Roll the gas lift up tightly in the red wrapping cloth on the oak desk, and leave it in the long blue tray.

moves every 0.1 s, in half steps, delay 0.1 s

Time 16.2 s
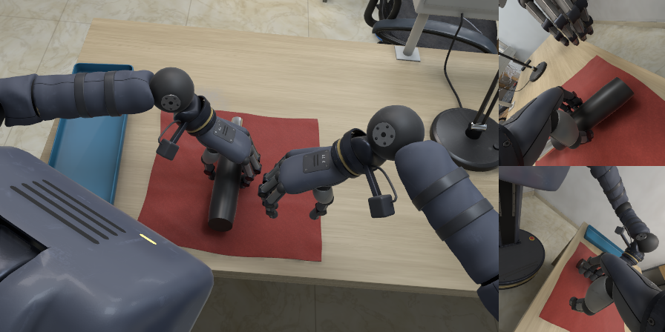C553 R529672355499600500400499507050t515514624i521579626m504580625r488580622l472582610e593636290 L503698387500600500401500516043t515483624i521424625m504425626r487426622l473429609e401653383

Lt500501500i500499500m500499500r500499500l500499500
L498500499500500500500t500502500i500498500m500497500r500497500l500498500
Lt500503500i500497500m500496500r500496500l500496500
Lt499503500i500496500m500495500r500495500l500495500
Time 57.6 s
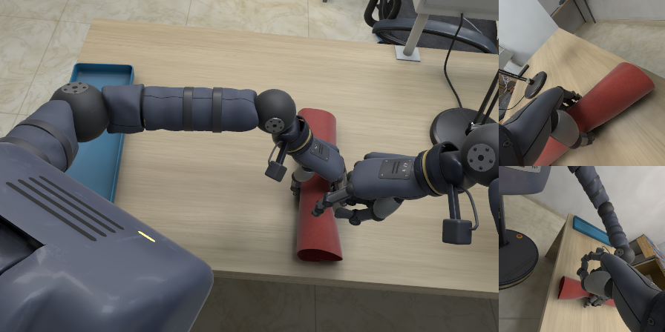C553 R551657344500600500407500536000t533578594i529610621m505540564r490538558l478537555e602630267 L545701382500600500401500515060t515487625i521397625m504428626r487428622l472410609e442653384

Lm500507499r501508499
Lt500501500m500508499
Lt499500500m500507499r500507499
Lt499500500m500508499r500507499
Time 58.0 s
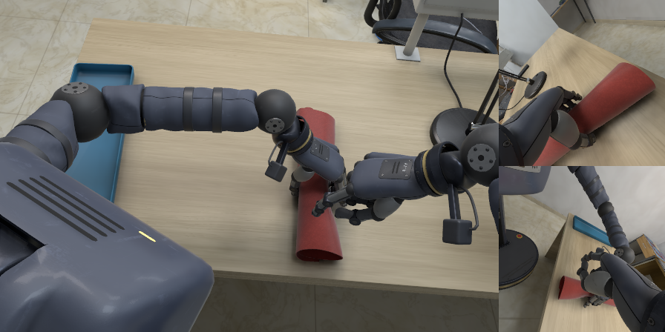C553 R551657344500600500407500536000t533578594i529610621m505540564r490538558l478537555e602630267 L545701382500600500401500515061t516491625i521397625m504432626r488432622l472410609e442653384

Lt499495499i500501500m501504498r500495500
Lt500483498i500508502m501506497r500487499
Lt501471496i499513503m501508496l500501500
Lt501468494i499513502m500513495r500493499
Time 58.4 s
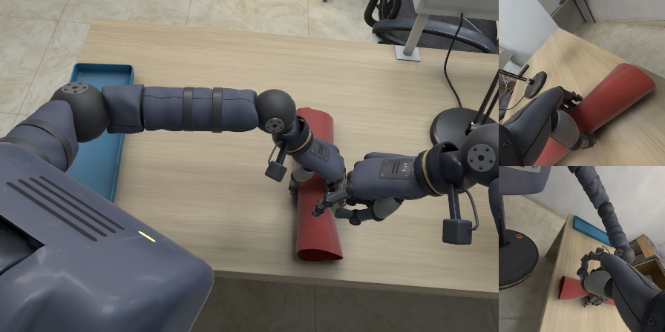C553 R551657344500600500407500536000t533578594i529610621m505540564r490538558l478537555e602630267 L545701383500600500401500515058t516491624i521402626m504433627r487430622l472410609e442653385

Lt501470494i500509501m500515495r500499500l500501500
Lt501475494i500506499m501519494r500503500l500502501
hold
Lt501475494i500505499m501519494
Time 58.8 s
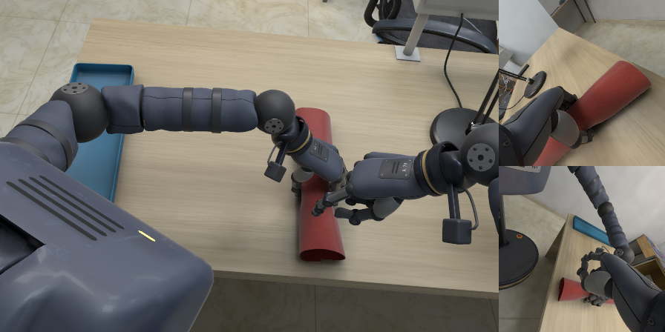C553 R551657344500600500407500536000t533578594i529610621m505540564r490538558l478537555e602630267 L545701383500600500401500515045t517481624i520413629m503430628r487423622l472411609e442653384

Lt500475494i500503499m501521493r500503500l501499500
Lt500475493i500504499m501523493r500503500
Lr500504500
Lt499474493i500504499m501524492
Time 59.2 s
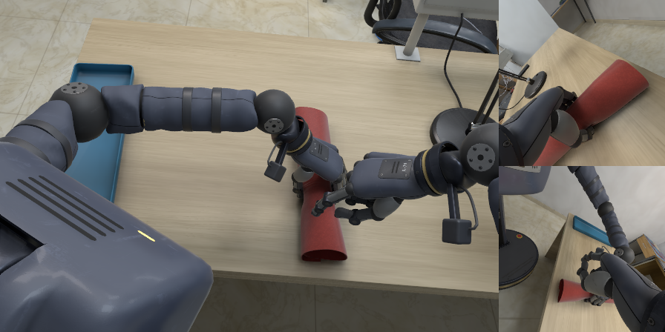C553 R551657344500600500407500536000t533578594i529610621m505540564r490538558l478537555e602630267 L545701383500600500401500515040t518479623i520418627m503429629r487426622l473412610e442653384

Lt499473492i500505499m501525492r500504500
Lr500505500
L500494500t499471492i500506499m502527492r500506500
L499480502499500502500t499470491i501507499m502527491r501506499
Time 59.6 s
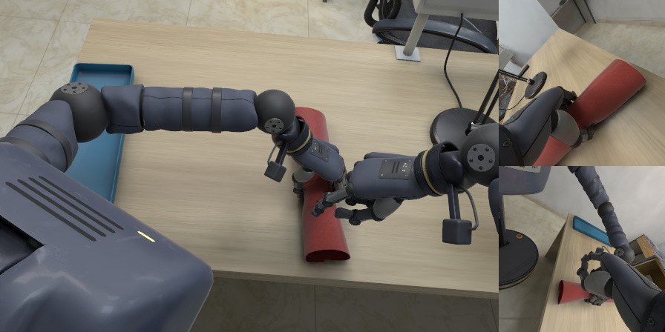C553 R551657344500600500407500536000t533578594i529610621m505540564r490538558l478537555e602630267 L545701382500600500401500515039t519479624i520419626m502430629r487428622l473412610e442653385

L499460502m502528491r501506499e502474507
L500430500t499468491i501508499m503528490r501507499e500460511
L489406500e489456513
L461410507i500508499m503528489r501508498e462462515
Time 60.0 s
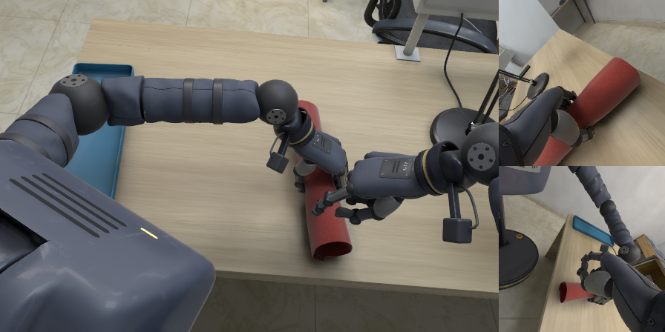C553 R551657344500600500407500536000t533578594i529610621m505540564r490538558l478537555e602630267 L545694383499600500401499515038t520479624i520420626m502432631r487430623l473413610e442649386

L428430515t497467490r500507498e436472516
L398462525r500508497e405486513
L380482527498502499500i501508499r501506498e385496505
L373494529m507526490e380502495
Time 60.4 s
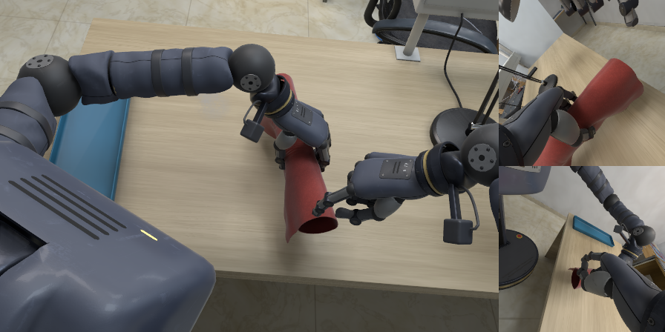C553 R551657344500600500407500536000t533578594i529610621m505540564r490538558l478537555e602630267 L531680386500600500401500515037t521479624i519421625m498434631r486432622l473413610e429643389

L376496527e381494487
L376496527499502502500e386492478
L376496527e389488470
L376496527r500506498e392484463
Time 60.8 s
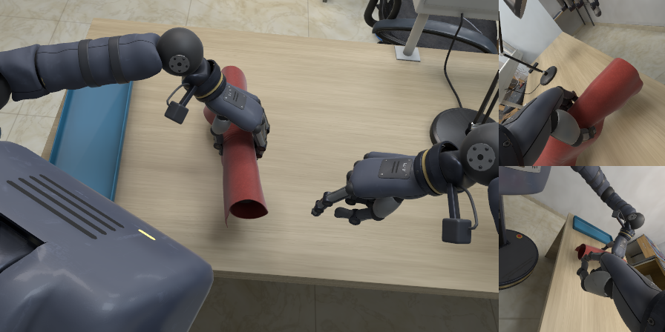C553 R551657344500600500407500536000t533578594i529610621m505540564r490538558l478537555e602630267 L503681393500600499401500516037t522479624i521422625m504433631r487431622l473413610e402643386

L376496527500502500500
L386494525
L400494522
L428494515499502502500
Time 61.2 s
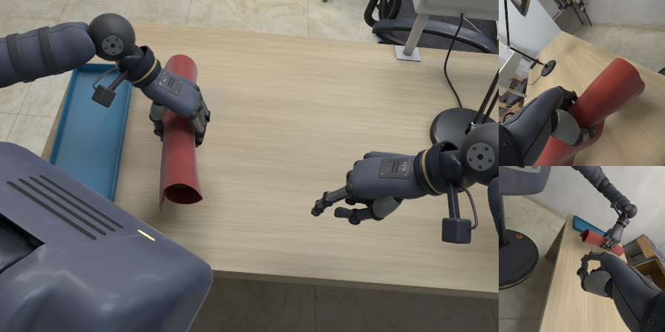C553 R551657344500600500407500536000t533578594i529610621m505540564r490538558l478537555e602630267 L477681399500600500401501517037t522479624i521422625m505433631r487431622l473413610e380640376

L455494511
L481494504
hold
hold
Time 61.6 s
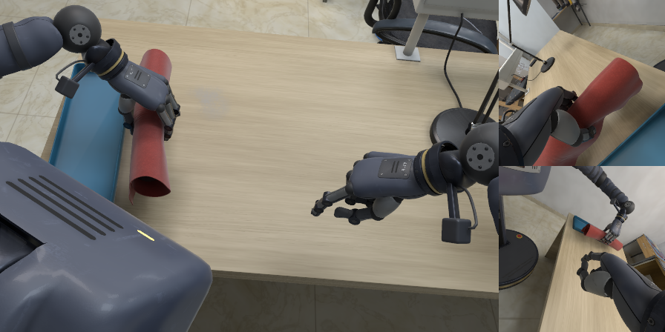C553 R551657344500600500407500536000t533578594i529610621m505540564r490538558l478537555e602630267 L465681401500600499402500518037t522479624i521422625m505433631r487431622l473413610e373638371

L501492498
hold
hold
hold
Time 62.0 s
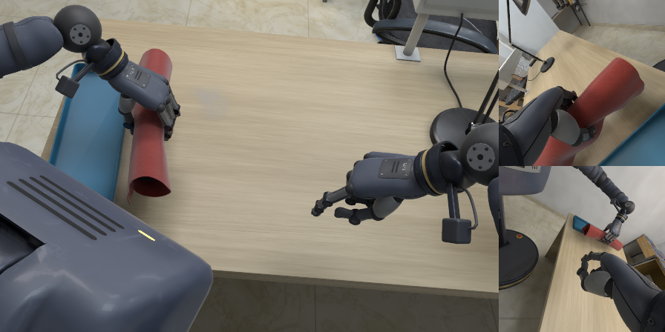C553 R551657344500600500407500536000t533578594i529610621m505540564r490538558l478537555e602630267 L465681401500600499402500518037t522479624i521422625m505433631r487431622l473413610e373638372

hold
hold
hold
hold
L486494497502502501500
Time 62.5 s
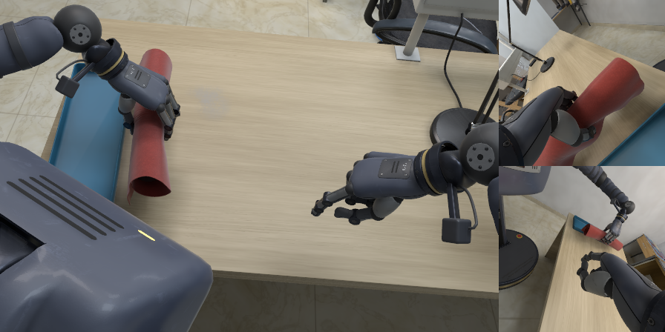C553 R551657344500600500407500536000t533578594i529610621m505540564r490538558l478537555e602630267 L465681401500600499402500518037t522479624i521422625m505433631r487431622l473413610e373638372

L467498498502504501500
L443502497501506498500
L427506496501508498500
L424514497500508500500
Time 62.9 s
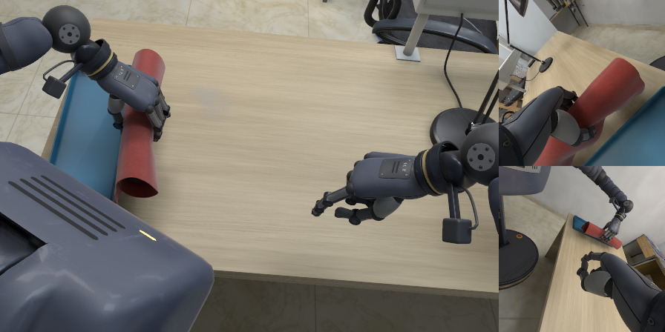C553 R551657344500600500407500536000t533578594i529610621m505540564r490538558l478537555e602630267 L458683401500600500402500521037t522479624i521422625m505433631r487431622l473413610e369637368

L430520497500506500500
L439526496
L448528495
L456528496
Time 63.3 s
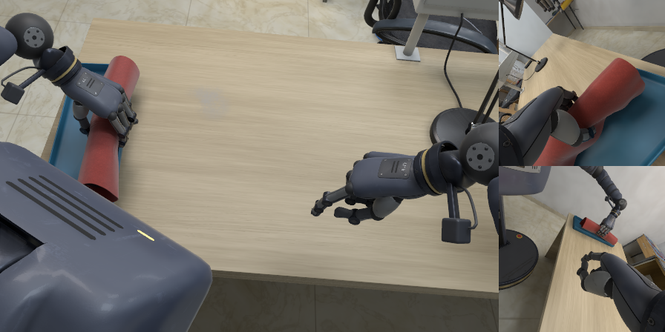C553 R551657344500600500407500536000t533578594i529610621m505540564r490538558l478537555e602630267 L443688401500600500403500525037t522479624i521422625m505433631r487431622l473413610e360633360

L465528497
L473526498
L479520498
L484514498
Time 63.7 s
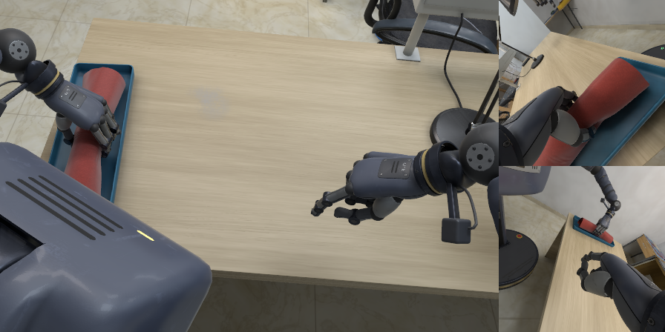C553 R551657344500600500407500536000t533578594i529610621m505540564r490538558l478537555e602630267 L435696401500600500403500525037t522479624i521422625m505433631r487431622l473413610e357631356

L486516497m500524491r501505498
L490508498t495477495i500503500m500516494r500500499
L496498499502498501500t493498499i500495500m499495496r501494500l500497499
L500500500501496503500t493514500i500491500m500480495r500482500
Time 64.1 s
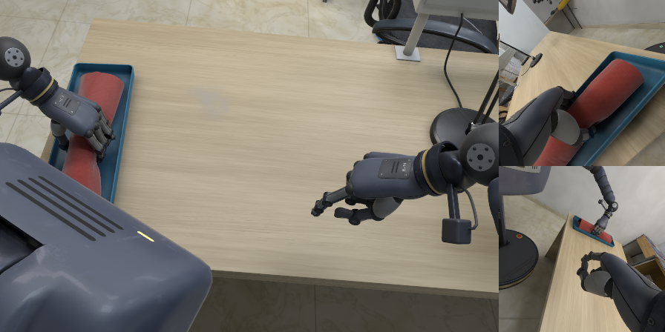C553 R551657344500600500407500536000t533578594i529610621m505540564r490538558l478537555e602630267 L432699400501600500403501525037t522479624i521422625m504433631r487430622l473413610e357631355

L501498498499494502500t494516500i500490500m501480494r500483500
L501496498500494500500t496516499m501485495r500486499
L501498498500494500500t499507500i500498500m500494498r500495499
L503500499500494500500t500501500
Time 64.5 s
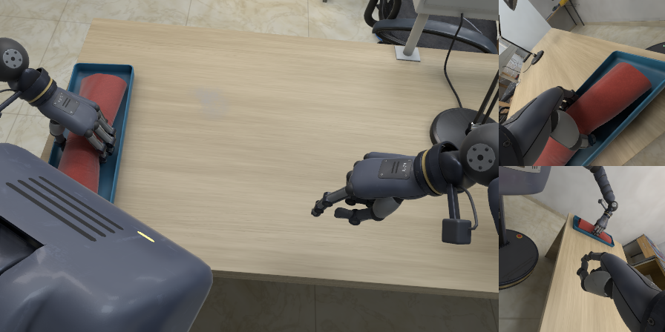C553 R551657344500600500407500536000t533578594i529610621m505540564r490538558l478537555e602630267 L432699400500600501402500521067t515494624i521411625m504413625r487412622l473411609e356630354

L502502501500494500500
hold
L501500498500496500500
hold
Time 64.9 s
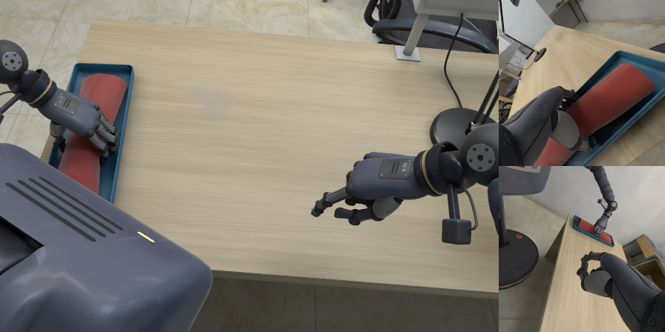C553 R551657344500600500407500536000t533578594i529610621m505540564r490538558l478537555e602630267 L432700400500600501401500517069t515495624i521412625m504411625r488411621l473411609e356630354

hold
hold
L500484500
L498466499
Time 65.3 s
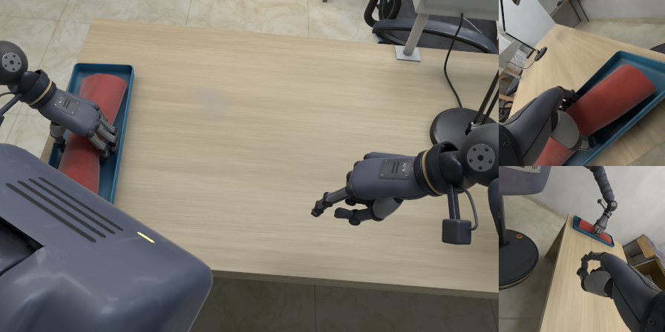C553 R551657344500600500407500536000t533578594i529610621m505540564r490538558l478537555e602630267 L432700400500600501401500516069t515495624i521412625m504411625r488411621l473411609e356629354

L498444499500502500500
L499426497
L494414489497500501500
L485412477
